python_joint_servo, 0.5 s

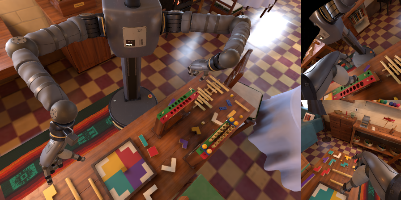R joints 108 43 -110 80 -118 70 -68, 716 -330 1112, 37 21 -91, 48 -88 0, 72, tips 15 -12 123, 15 105 124, 6 43 74, -10 40 67, -21 38 60. L joints 113 62 -102 106 135 -104 -103, 380 281 1122, 6 3 -100, 87 48 7, 34, tips 15 -22 124, 24 -71 125, 6 -71 125, -10 -40 66, -21 -39 59. Torso joints 727. Base. Camera 849 -106 1730, -51 17 -84, 20 98 8
right.servo_j([1.885, 0.758, -1.916, 1.388, -2.052, 1.218, -1.180])
right.gripper.move(0.072)
right.move_thumb(0.015, -0.012, 0.123)
right.move_index(0.015, 0.105, 0.124)
right.move_middle(0.006, 0.043, 0.074)
right.move_ring(-0.010, 0.040, 0.067)
right.move_little(-0.021, 0.038, 0.060)
left.servo_j([1.973, 1.089, -1.787, 1.855, 2.348, -1.810, -1.789])
left.gripper.move(0.034)
left.move_thumb(0.015, -0.022, 0.124)
left.move_index(0.024, -0.071, 0.125)
left.move_middle(0.006, -0.071, 0.125)
left.move_ring(-0.010, -0.040, 0.066)
left.move_little(-0.021, -0.039, 0.059)
torso.move(0.727)
base.move(0.000, 0.000, 0.000)

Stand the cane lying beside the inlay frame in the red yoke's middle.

right.servo_j([1.859, 0.758, -1.922, 1.393, -2.073, 1.199, -1.157])
right.gripper.move(0.064)
right.move_thumb(0.015, -0.008, 0.124)
right.move_index(0.015, 0.097, 0.125)
right.move_middle(0.006, 0.044, 0.074)
left.servo_j([1.973, 1.088, -1.787, 1.853, 2.348, -1.810, -1.789])
